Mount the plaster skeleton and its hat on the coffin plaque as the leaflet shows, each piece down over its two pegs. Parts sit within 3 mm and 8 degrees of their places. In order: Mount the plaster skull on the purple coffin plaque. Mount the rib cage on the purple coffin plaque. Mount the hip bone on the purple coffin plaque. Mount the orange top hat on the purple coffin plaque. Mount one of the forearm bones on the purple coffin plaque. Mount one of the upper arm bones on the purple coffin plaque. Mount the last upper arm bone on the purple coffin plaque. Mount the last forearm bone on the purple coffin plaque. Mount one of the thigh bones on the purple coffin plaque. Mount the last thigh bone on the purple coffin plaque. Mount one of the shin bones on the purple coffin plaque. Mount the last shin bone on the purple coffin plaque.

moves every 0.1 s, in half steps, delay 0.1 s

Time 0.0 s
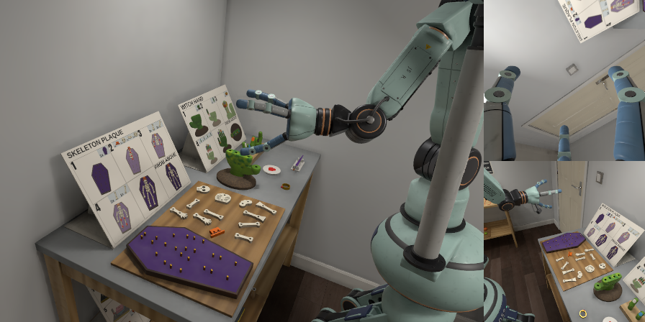C528 R506560416402510516489539409142t500418647i571541647m429541647e622495440

hold
B501502503
B503506510
B505513520
B507519530
B509525538
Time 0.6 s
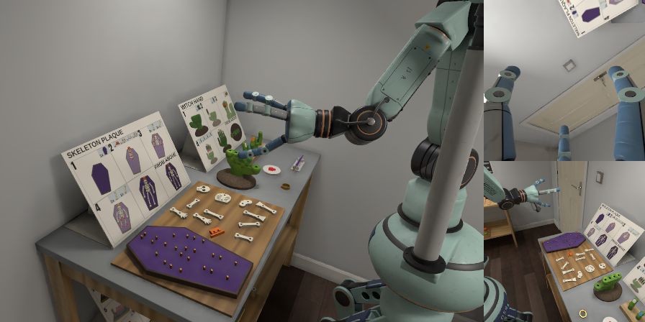C528 R504560409401510511493539408142t500418647i571541647m429541647e619495438

B510529545
B511532549
B512534552
B512534553
B512534553
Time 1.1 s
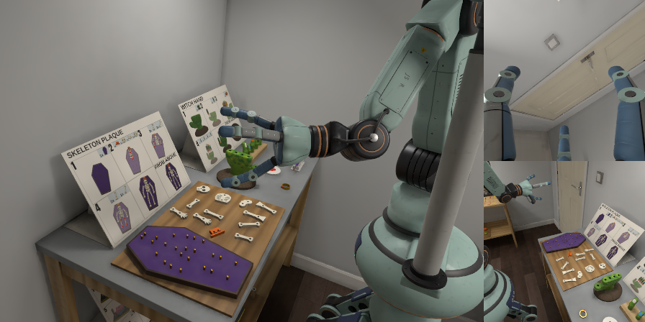C528 R496561376401510493510539408142t500418647i571541647m429541647e605495427

B511532550
B510530546
B509525538
B508520531
B505514522
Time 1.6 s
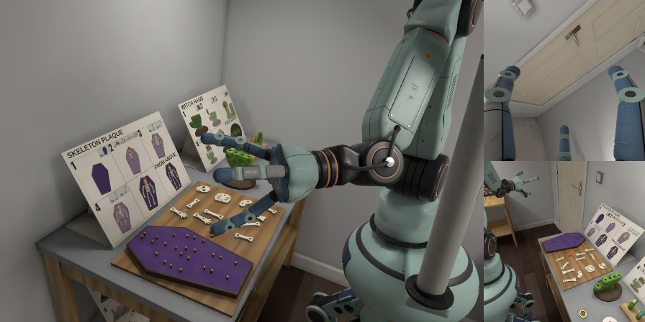C528 R494561344403510476525539412142t500418647i571541647m429541647e592495412

B503507512
hold
hold
hold
hold
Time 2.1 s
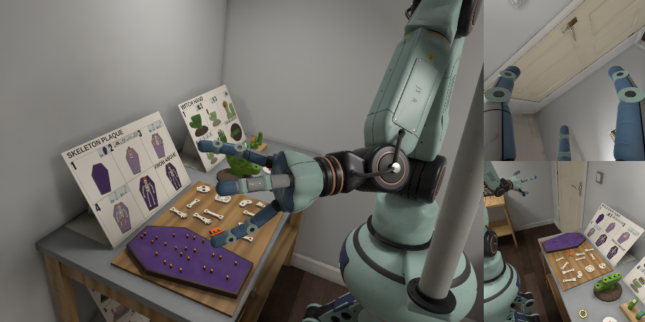C528 R495560339404510473528539412142t500418647i571541647m429541647e590495409

hold
R499500501t500511500i491495500m509495500
R496502507499502499500t500512500i490494500m510494500
R492508517498506496500t500511499i491495499m509495499
R487514529498512493500t500507499i491495499m509495499
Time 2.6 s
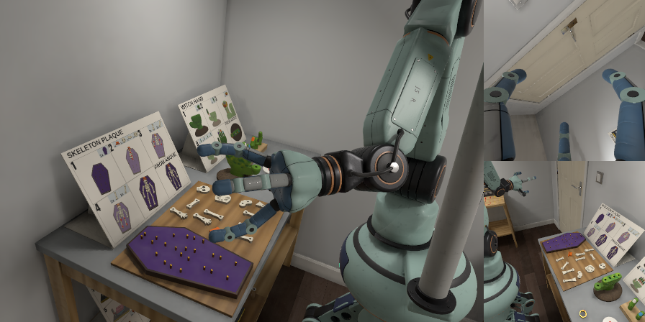C528 R494561340404510474528538412126t500429647i562536647m438536647e590495409

R479522549497518489500t500506500i490495500m510494500
R473530566494524486500t500505500i489494500m511494500
R471538583494530483500t500506500i489494500m511494500
R470546593492534479500t500507500i490494500m510494500
R474550600488538478500t500508500i490494500m510494500
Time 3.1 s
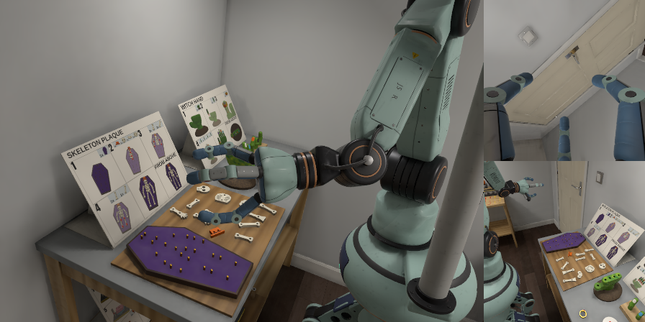C528 R487569358403522494513531406097t500439646i547527647m453527647e588496410

R478552604487540476500t500508500i490494500m510494500
R484554604487542476500t500509500i490494500m510494500
R490556604484544476500t500509500i495497500m504498500
R497558602481544476500t500511500i496497500m504498500
R502558605478546476500t500512500i497498500m504498500
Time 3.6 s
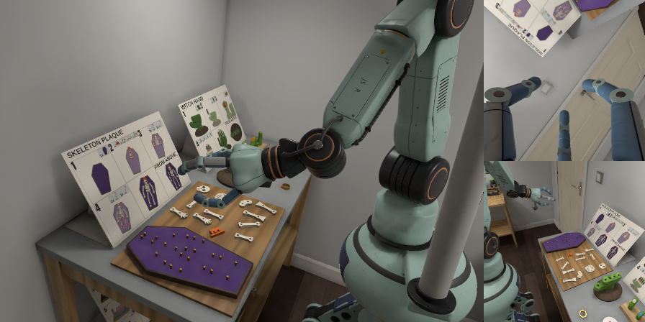C528 R483585387414544525481518403069t500452647i534520647m465520647e585496411

R507560603474550478500t500502500i495497499m505497499
R512562600470554479500t500511498i482490495m518490495
R515564600466558481500t500504499i496498499m504498499
R518564600463564484500t500515497i487493496m513493496
R518562594460566487500t500499501i509505502m492505502
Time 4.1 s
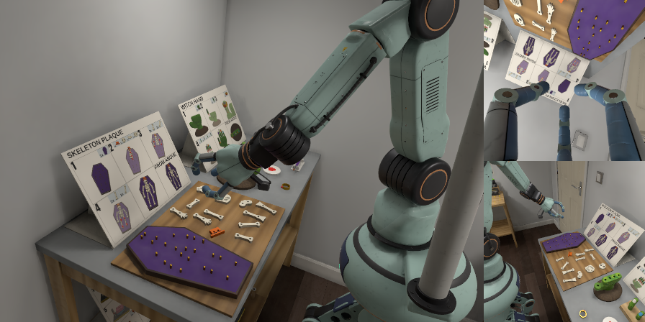C528 R487603416443569545437499422043t500465645i523514644m477514644e579498413

R512558589457568493500
R506554586456572497500m490505503
R499550582458572501500
R491546582461572507500i501501501
R484542587462572511500
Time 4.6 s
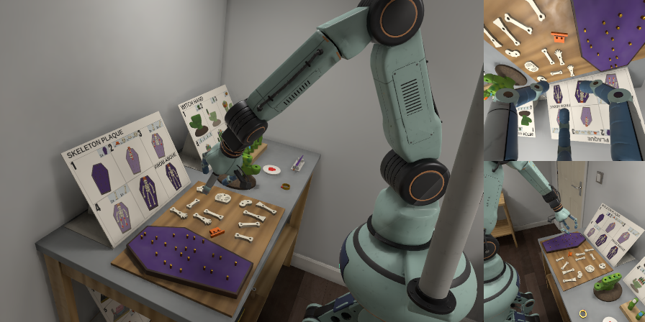C528 R489619441475589538403481483055t500464646i531518646m469518647e568503419

R475538593464572512500
R470536601466574515500
R469534605471570516500
R469536611474568516500
R472538614476562513500
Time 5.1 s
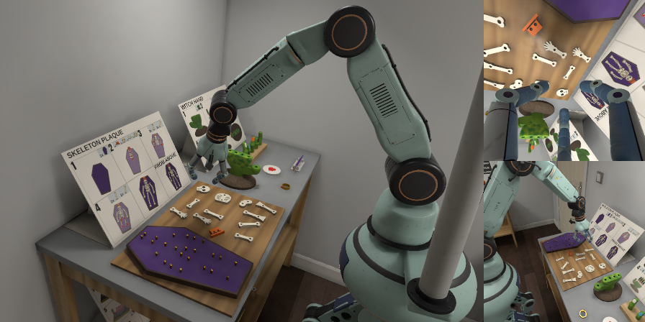C528 R481630468484596521420475555055t500464646i531518647m469518647e556512433

R476540612479558510500
R483548608479552505500
R488556599480544498500
R495560581483534492500
R503558558486524489500
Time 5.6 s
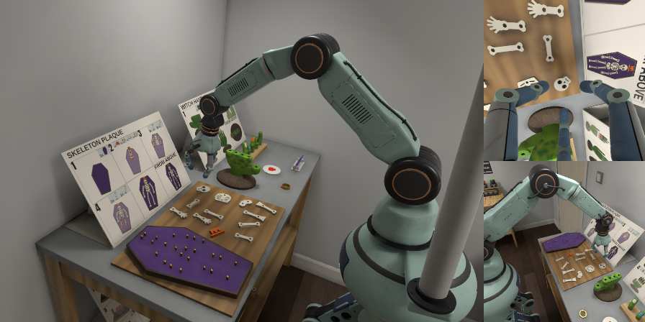C528 R476643497489599507458489590055t500464646i531518647m469518647e546530453

R507550537490514488500
R508536518493506487500
R506522508496502490500
hold
R501502501
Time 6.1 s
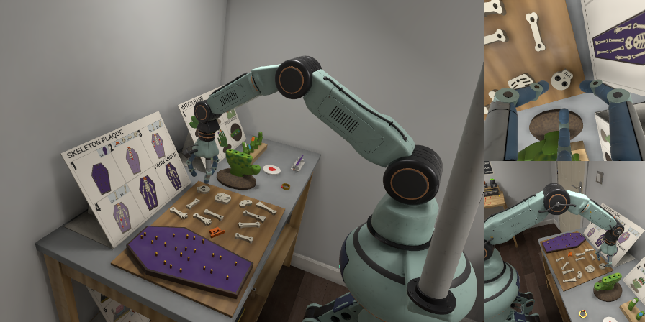C528 R478653504500600500467500594055t500464646i531518647m469518647e540546462

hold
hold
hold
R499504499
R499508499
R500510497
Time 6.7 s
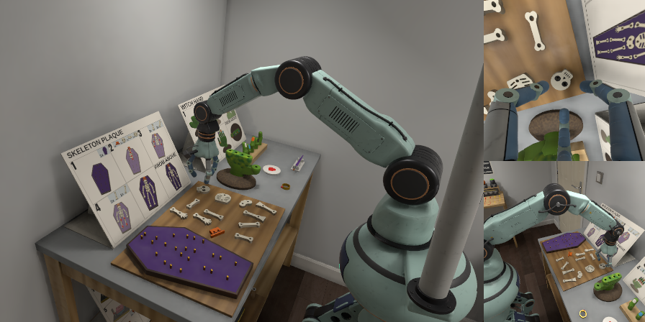C528 R478654504500600500466500594055t500464646i531518647m469518647e540546462

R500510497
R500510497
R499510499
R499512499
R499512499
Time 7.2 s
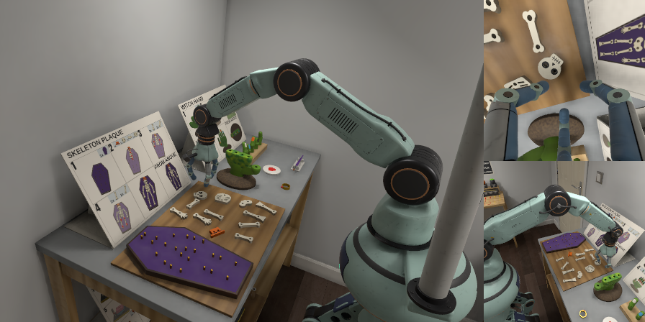C528 R478657503500600500466500594055t500464646i531518647m469518647e539548463

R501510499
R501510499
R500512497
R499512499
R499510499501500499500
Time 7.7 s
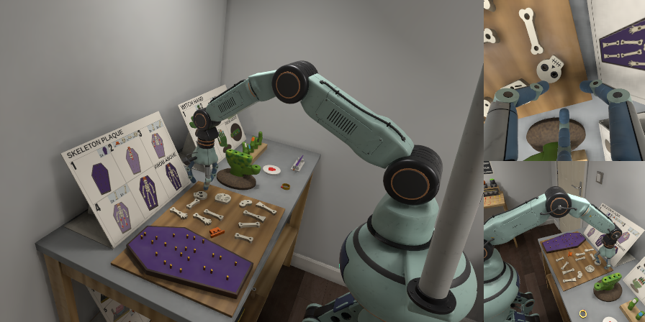C528 R478660503500600500466500594055t500464646i531518647m469518647e538550463

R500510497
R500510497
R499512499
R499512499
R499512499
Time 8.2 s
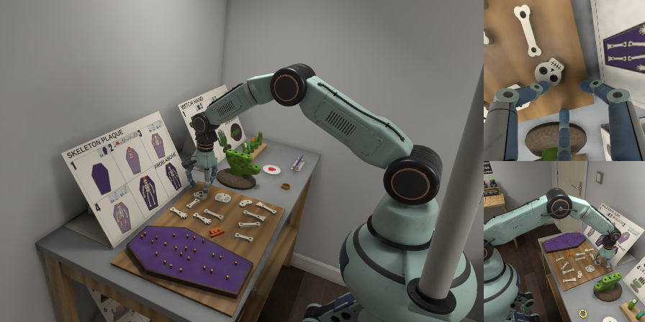C528 R478663503500600500466500594055t500464646i531518647m469518647e538552463

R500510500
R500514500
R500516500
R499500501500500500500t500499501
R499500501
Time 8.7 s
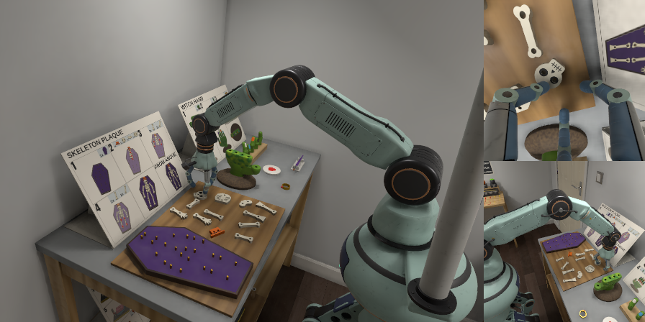C528 R478664502500600499466501594055t500465645i531518647m469518647e537553463

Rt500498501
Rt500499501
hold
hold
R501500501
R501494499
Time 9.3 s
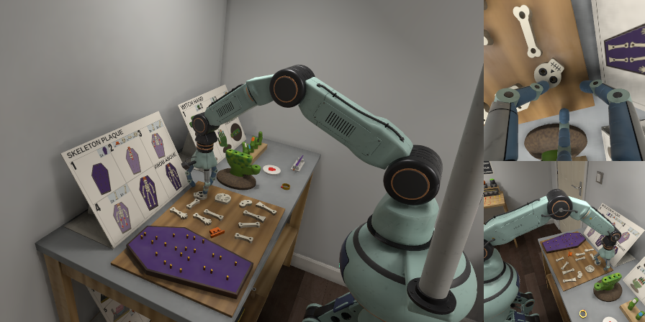C528 R478664502500600500466501594055t500464647i531518647m469518647e537552463

R500488494500490500500
R498484487500476500500
R498484476500460500500
R496486469501446501500
R495492468501442501500
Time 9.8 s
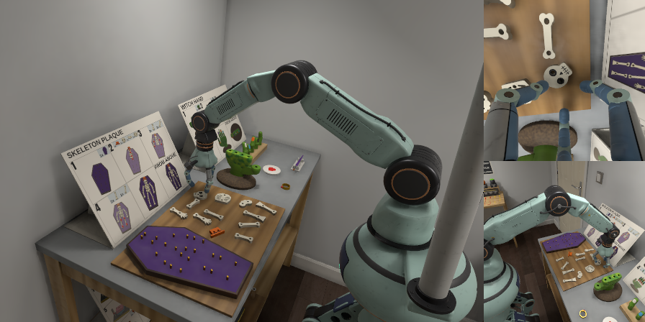C528 R477660499500600500446500584056t500463647i531518647m469518647e538549461

R495498468500444500500t500501500
R497504475499456499500t500501499
R497508483500470500500
R498508493500486500500
R500504497500496500500
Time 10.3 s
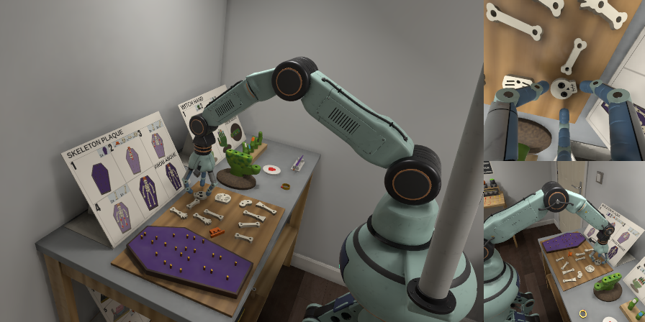C528 R476661492500600501417499555055t500465646i531518647m469518647e537546457

hold
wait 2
R500502500
R500506500
R499508499499498499500
R499510499
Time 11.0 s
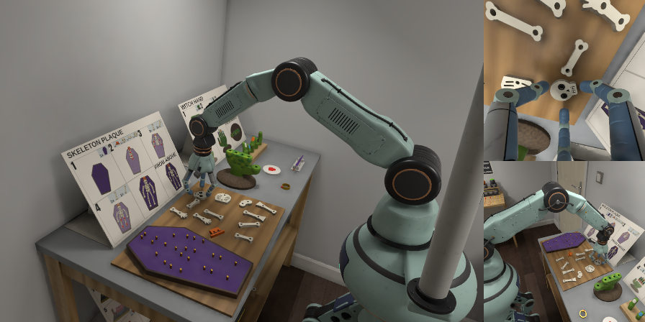C528 R476662492500600501416499555055t500464646i531518647m469518647e537547457

R500510497
R500510500
R500510500
R500510500
R500510500
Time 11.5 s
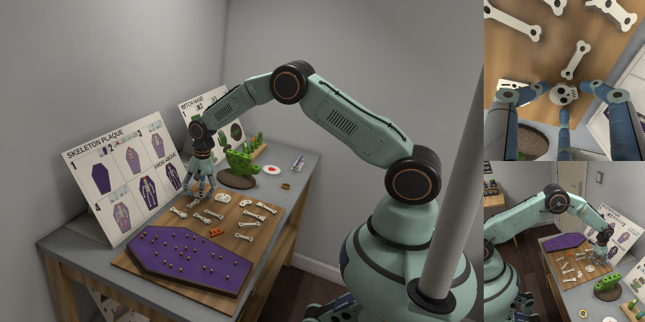C528 R476664491500600500416500554055t500464646i531518647m469518647e536549458

R500508500
R500504500
R500502500
Rt500504500i495497500m505498500
hold
Rt500504500m505497500
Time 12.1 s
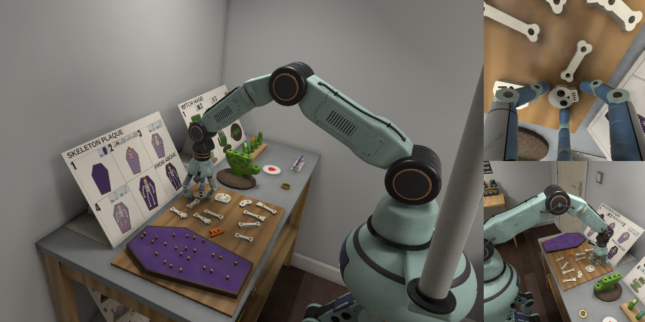C528 R476666491500600500416500554054t500465646i531518647m470517647e535550458

Rt500504501i495497500m505497500
Rt500504501i495497500
Rt500499500i495497500m500499500
Rt500503499i497498499m503497499
Rt500507498i493495497m508495497
Rt500511496i489493495m512493495
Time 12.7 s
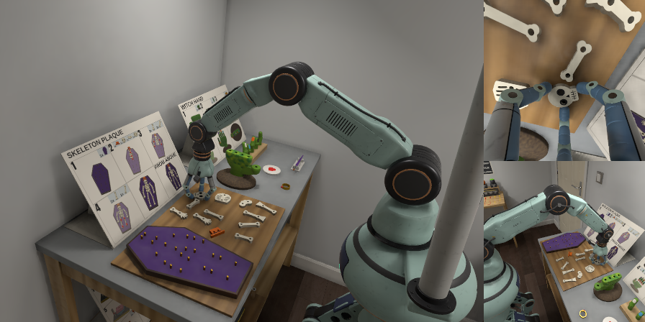C528 R476666491500600500416500554044t500469647i526515647m474515647e535550458

Rt500511496i488493495m513492495
hold
Ri489493496
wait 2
R500492500
R499482499500498500500
R498472496500494500500
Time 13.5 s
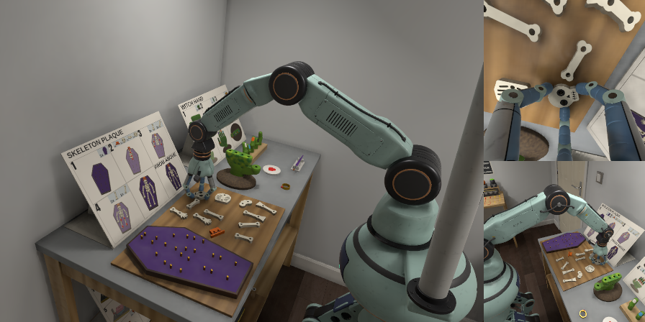C528 R476665491500600500416500554042t500471646i525515647m475515647e536549458

R497464489500488500500
R491458472500470500500
R483458454500448500500
R477464437500430500500
R473474424499418499500
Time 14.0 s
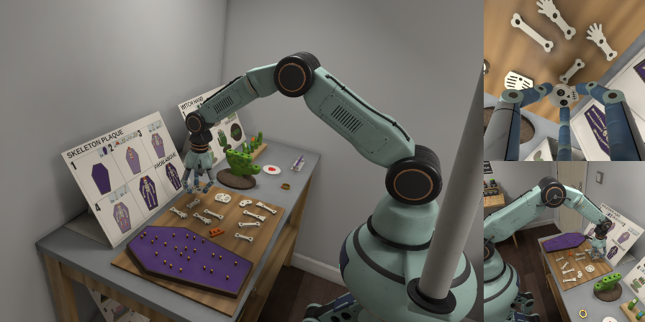C528 R473654484500600500403500526042t500471646i525515647m475515647e537542453

R471486420499412499500
R471494420500412500500
R471498420499412501500
R473500419497412500500
R473502419499412499500
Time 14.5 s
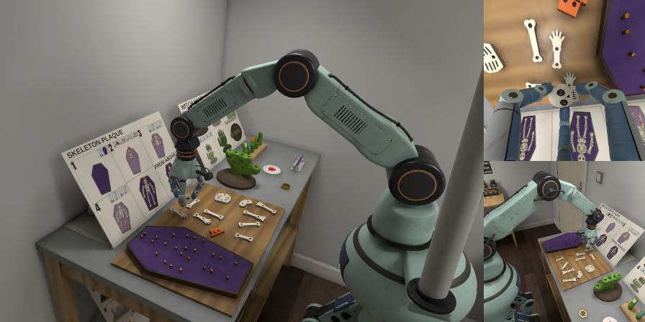C528 R466652461500600500417500445042t500471646i525515647m475515647e534539442

R471500420500412500500
R471500420499412501500
R473502419499412501500m511491495
R473506421499412501500
R473508424500416500500
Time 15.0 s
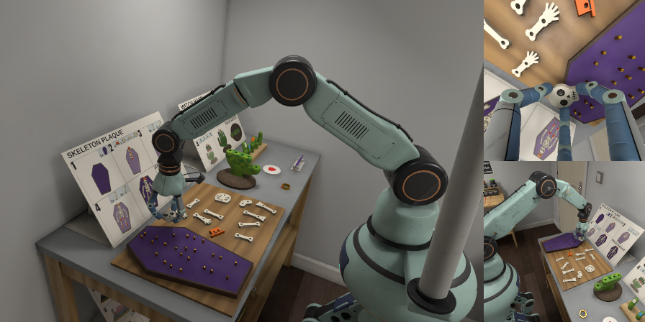C528 R458652439500600500487500401042t500470646i525515647m475515647e530541431

R476510433500428500500
R482512447499442501500
R489510468499462501500
R495510485500482500500
R498508496500494500500
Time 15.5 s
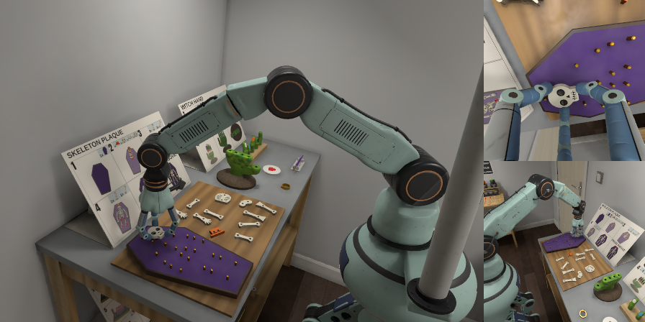C528 R453655424500600500540500409042t500470646i525515647m475515646e527546423

R499504499
hold
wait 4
R500502500
R499504499
R497506500499500501500
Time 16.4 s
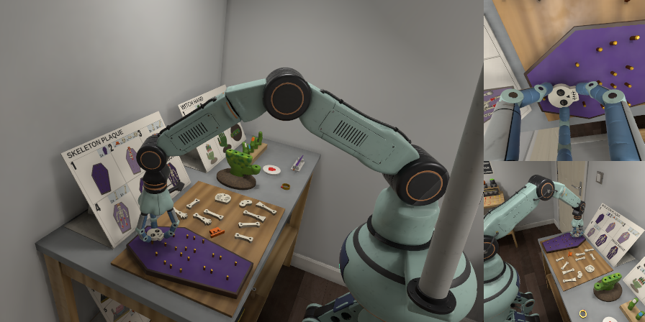C528 R453656424500600500542500409042t500470646i525515647m475515647e526547423

R497508500
R499508499
R499508499501500501500
R500508500
R500508500
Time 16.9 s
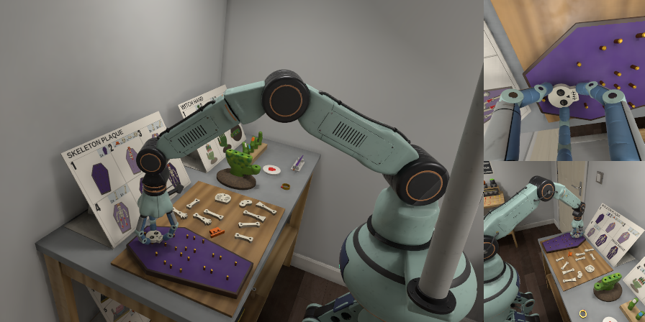C528 R452658424499600500542500409042t500470646i525515647m475515646e526548423

R500506500
R500506500
R500508500
R500510500
R500508500
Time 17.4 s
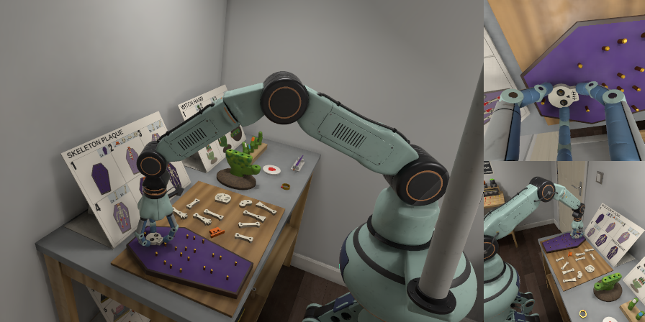C528 R452660424499600500542501409042t500470646i525515647m475515646e525550422

R500504500
R500502500
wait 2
Rt500505499i495497498m506495498
R501500501t500501500i499500500m501500500
Rt500498500i502501500m498501500
Rt500496500i504502500m497502500
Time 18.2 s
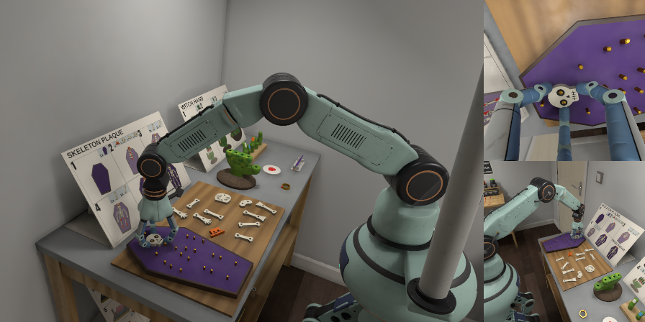C528 R452661424499600500542501409043t500470647i525515647m475515647e525550423

R500500500t500490500i509505500m491505500
Rt500492500i510505500m490505500
Ri509505500m493503500
Rt500499500i506503500m498501500
R500498500
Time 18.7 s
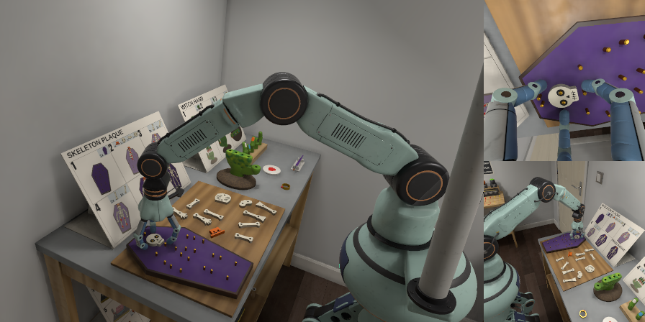C528 R452661424499600500542501409064t500460647i535520647m465520647e525550423

R500490500i499499500
R501482501i497499500
R504472507500502506500
R510462515500504514500t500499500i499500500m499500500
R526456533501510523500
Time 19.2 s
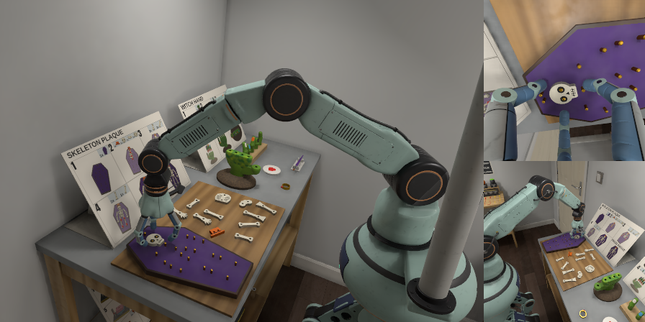C528 R453657424497600500541501409065t500460647i535521647m465520647e527546423

R544458556502518530500
R557464576502524530500
R566472590502528524500
R567486597500530514500
R567496597499530504500
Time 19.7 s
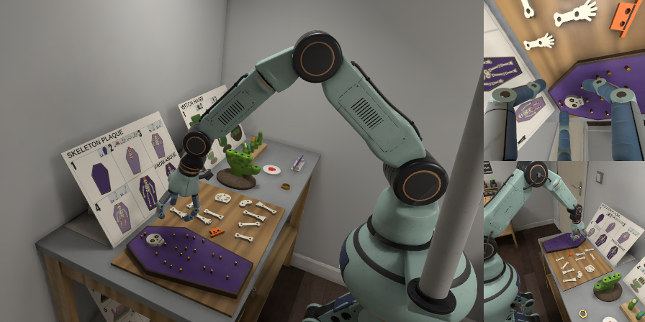C528 R464647442473596505522511403066t500459647i535521647m464520647e542525430

R566502596497530500500
R567508597499530499500
R567516597497530494500
R566526599494530489500
R562536595490530479500
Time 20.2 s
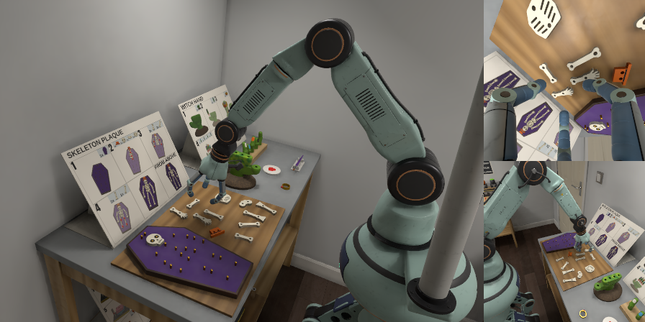C528 R483648469473596510493508401066t500459647i535521647m464520647e550520442

R556542586487526473500
R541540564487520473500
R526534542488514475500
R513524521493506485500
R504516507496502493500
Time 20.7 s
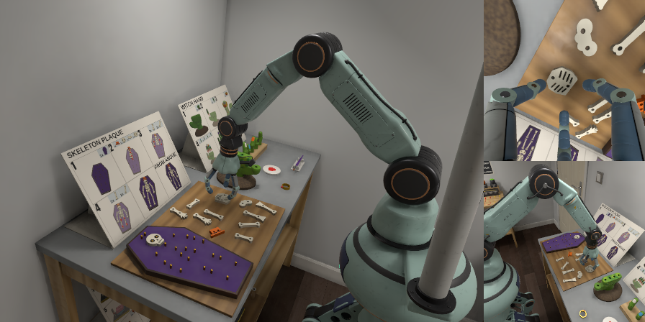C528 R497658489497600502473501404066t500459647i535521647m464520647e547531456

R500508500
hold
hold
hold
R500502500
R500506500
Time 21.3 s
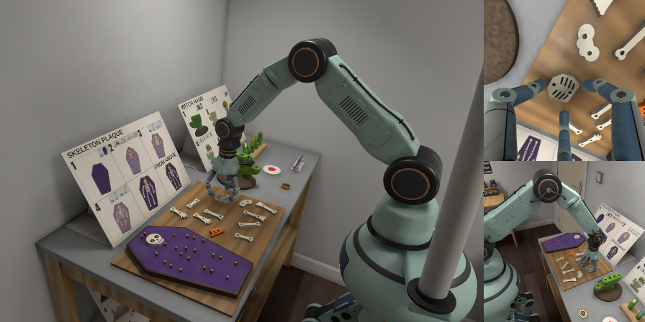C528 R498660490500600500472500404066t500459647i535521647m464520647e546533457

R499508501
R497510500501500499500
R499510499
R499508499
R500508500
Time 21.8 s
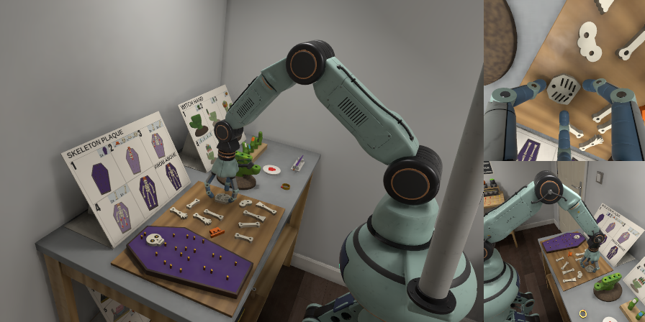C528 R497663490500600500472500404066t500459647i535521647m464520647e544535458

R500510500
R500510500
R500512500
R500510500
R500508500
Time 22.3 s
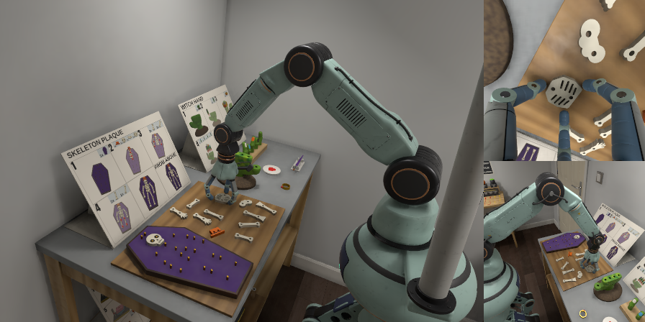C528 R497665490500600500472500404066t500459647i535521647m464520647e544537458

hold
hold
hold
Rt500506500i496497500m504498500
hold
Rt500506500i496497500m504498500
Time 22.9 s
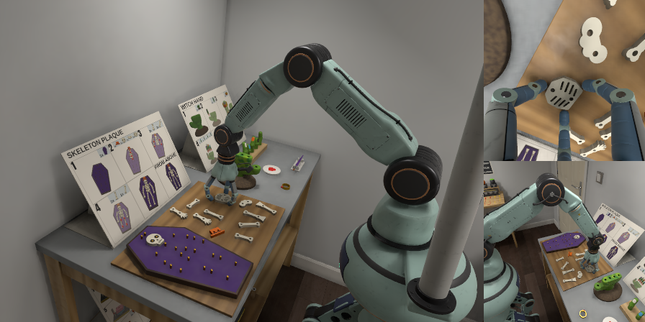C528 R497666490500600500472500404062t500462647i534519647m465520647e543537458

Rt500506500i496498500m504498500
Rt500501500i496498500m505497500
Ri499500500
Rt500504499i497498499m504498499
Rt500509498i492495498m509495498
Rt500512497i487493496m513492496
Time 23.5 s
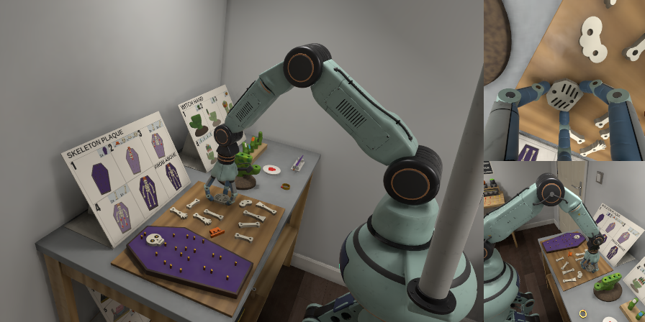C528 R497666490500600500472500404056t500467647i530518647m466519647e543537458

Ri487492496m514492496
hold
Rt500509497
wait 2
R501494499
R501484499
R497470494500504500500
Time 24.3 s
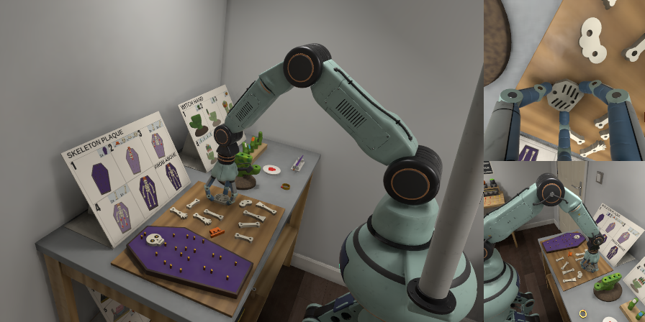C528 R497666489500600500472500404052t500469647i529517646m467519646e543537458

R493462485500510500500
R481458459500526500500i487493496m513493497
R467458433500544500500
R455464408500558500500
R449474391500570500500
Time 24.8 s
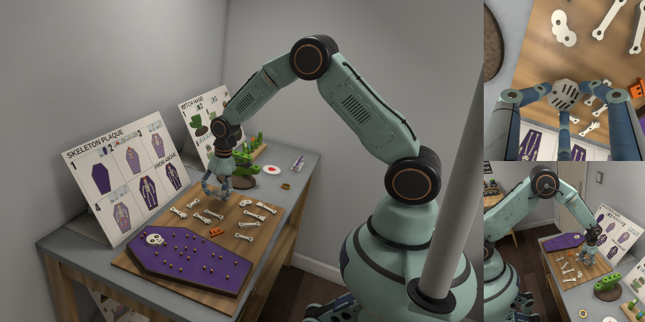C528 R493656481500600500454500411052t500469647i529517646m467519646e545530452

R448486387500574500500
R445496387500576500500
R443500383500578500500
R443502383499578501500i486494496
R445506384499576501500
